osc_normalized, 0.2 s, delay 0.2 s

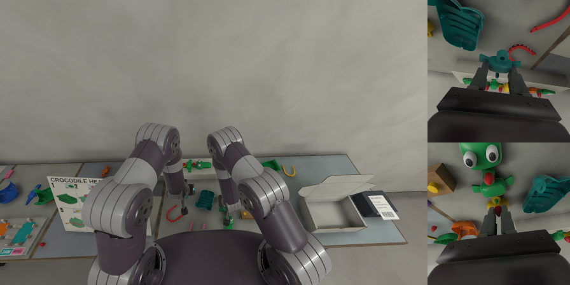R 352 -81 58, 41 1 -91, 1 100 1, 15. L 393 120 103, 44 -2 -90, 3 100 -1, 44. Base. Head -2 49. Camera 20 -2 892, 65 -3 -76, -4 -100 0

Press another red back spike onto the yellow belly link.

[-0.002, -0.006, -0.020, 0.000, 0.000, 0.000, 1.00, 0.000, 0.000, 0.000, 0.000, 0.000, 0.000, 0.27, 0.000, 0.000, 0.000, 0.000, 0.000]
